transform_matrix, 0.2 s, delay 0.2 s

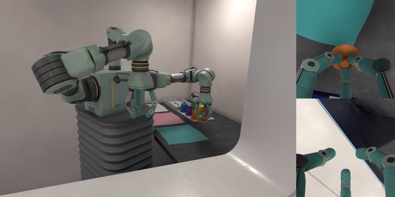R 381 -131 1169, 0 0 -100, 0 100 0, 39, tips 0 -28 146, 24 14 146, -24 14 146. L 306 406 1007, 1 -1 -100, -38 93 -1, 10, tips 0 13 146, 12 -7 147, -11 -6 146. Base. Camera 919 -583 1396, -72 65 -24, 67 74 1
right matrix: -1.000 0.002 -0.003 0.381 0.002 1.000 0.000 -0.131 0.003 0.000 -1.000 1.169; gripper: 0.039; thumb: 0.000 -0.028 0.146; index: 0.024 0.014 0.146; middle: -0.024 0.014 0.146
left matrix: -0.926 -0.377 0.007 0.306 -0.377 0.926 -0.005 0.406 -0.004 -0.007 -1.000 1.007; gripper: 0.010; thumb: 0.000 0.013 0.146; index: 0.012 -0.007 0.147; middle: -0.011 -0.006 0.146
base: 0.000 0.000 0.000

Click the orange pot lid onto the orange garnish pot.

right matrix: -1.000 0.002 -0.003 0.381 0.002 1.000 0.001 -0.131 0.003 0.001 -1.000 1.169
left matrix: -0.890 -0.455 0.005 0.238 -0.455 0.890 -0.004 0.489 -0.002 -0.006 -1.000 1.012; gripper: 0.000; thumb: 0.000 0.000 0.140; index: -0.005 0.003 0.137; middle: 0.004 0.002 0.136
